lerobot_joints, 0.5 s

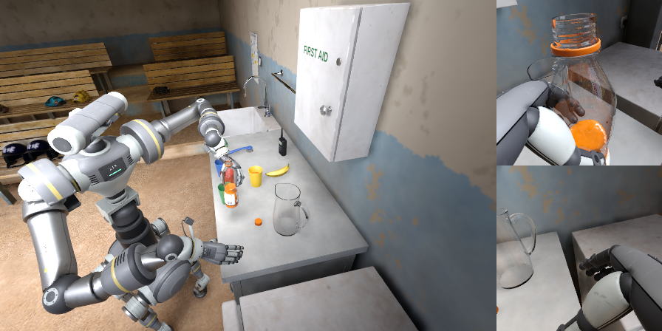R joints 66 26 -57 94 -122 50 -119, 635 64 164, -12 71 -70, 98 17 0, 81, tips 13 -10 103, 18 89 104, 3 90 105, -11 90 102, -24 88 86. L joints 3 96 6 134 63 -43 92, 506 261 239, 20 -54 -82, -94 -35 0, 47, tips 14 -7 104, 18 -67 105, 3 -66 106, -11 -61 102, -23 -73 92. Torso joints 251. Camera 993 -264 820, -49 66 -57, 83 56 -7
{"right_j1.pos": 66.3, "right_j2.pos": 25.7, "right_j3.pos": -57.5, "right_j4.pos": 93.8, "right_j5.pos": -121.9, "right_j6.pos": 49.6, "right_j7.pos": -118.6, "right_grip.pos": 100, "right_thumb_x.pos": 12.5, "right_thumb_y.pos": -10.4, "right_thumb_z.pos": 103.3, "right_index_x.pos": 17.7, "right_index_y.pos": 89.0, "right_index_z.pos": 104.3, "right_middle_x.pos": 3.3, "right_middle_y.pos": 89.6, "right_middle_z.pos": 105.3, "right_ring_x.pos": -10.5, "right_ring_y.pos": 89.9, "right_ring_z.pos": 102.2, "right_little_x.pos": -23.7, "right_little_y.pos": 87.9, "right_little_z.pos": 85.8, "left_j1.pos": 2.6, "left_j2.pos": 96.2, "left_j3.pos": 6.2, "left_j4.pos": 133.9, "left_j5.pos": 62.9, "left_j6.pos": -43.1, "left_j7.pos": 91.7, "left_grip.pos": 58, "left_thumb_x.pos": 14.3, "left_thumb_y.pos": -7.1, "left_thumb_z.pos": 104.4, "left_index_x.pos": 17.6, "left_index_y.pos": -66.9, "left_index_z.pos": 105.4, "left_middle_x.pos": 3.3, "left_middle_y.pos": -66.1, "left_middle_z.pos": 105.9, "left_ring_x.pos": -10.8, "left_ring_y.pos": -60.9, "left_ring_z.pos": 101.6, "left_little_x.pos": -23.3, "left_little_y.pos": -73.2, "left_little_z.pos": 92.1, "t1.pos": 251.0}

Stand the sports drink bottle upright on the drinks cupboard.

{"right_j1.pos": 65.4, "right_j2.pos": 25.2, "right_j3.pos": -56.8, "right_j4.pos": 94.0, "right_j5.pos": -122.7, "right_j6.pos": 50.0, "right_j7.pos": -118.8, "right_grip.pos": 100, "right_thumb_x.pos": 12.5, "right_thumb_y.pos": -10.3, "right_thumb_z.pos": 103.3, "right_index_x.pos": 17.8, "right_index_y.pos": 89.0, "right_index_z.pos": 104.3, "right_middle_x.pos": 3.3, "right_middle_y.pos": 89.6, "right_middle_z.pos": 105.3, "right_ring_x.pos": -10.6, "right_ring_y.pos": 89.9, "right_ring_z.pos": 102.2, "right_little_x.pos": -23.7, "right_little_y.pos": 87.8, "right_little_z.pos": 85.8, "left_j1.pos": -28.2, "left_j2.pos": 123.3, "left_j3.pos": 20.3, "left_j4.pos": 119.9, "left_j5.pos": 65.0, "left_j6.pos": -11.9, "left_j7.pos": 95.2, "left_grip.pos": 40, "left_thumb_x.pos": 15.9, "left_thumb_y.pos": -35.0, "left_thumb_z.pos": 99.4, "left_index_x.pos": 17.0, "left_index_y.pos": -49.5, "left_index_z.pos": 102.3, "left_middle_x.pos": 3.9, "left_middle_y.pos": -56.1, "left_middle_z.pos": 103.7, "left_ring_x.pos": -10.2, "left_ring_y.pos": -59.3, "left_ring_z.pos": 101.8, "left_little_x.pos": -23.2, "left_little_y.pos": -73.0, "left_little_z.pos": 92.2, "t1.pos": 251.8}
